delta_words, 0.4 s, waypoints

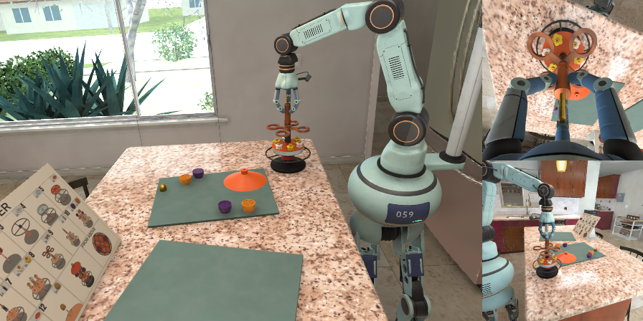R 158 424 1373, 0 100 1, -23 1 -97, 18, tips 0 -18 145, 16 8 145, -14 8 145. Base. Camera 1590, -3 42 91, 100 6 0

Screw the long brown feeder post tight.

R up 1 cw 49 close 15t500509496i488494494m511493494 B500500500
